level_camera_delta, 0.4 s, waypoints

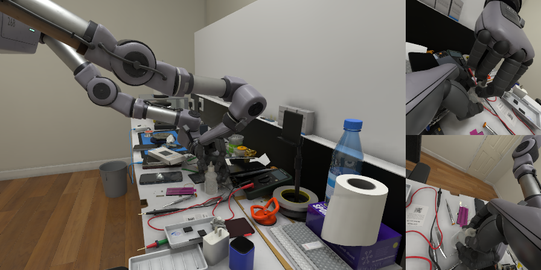R 21 289 663, -1 100 0, -96 -1 28, 15, tips 16 29 124, 22 60 125, 5 57 125, -12 43 56, -28 40 51. L 23 330 664, -12 50 -86, -99 1 14, 31, tips 17 -24 124, 22 -69 125, 5 -70 124, -12 -43 56, -28 -40 51. Base. Camera 378, 0 28 96, 100 1 0

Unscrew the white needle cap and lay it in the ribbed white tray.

R500501500499542500502t500499500i500501500m500501500r500500500l500500500 L495507500500500501485t503454479i498526491m500524490r500500500l500500500
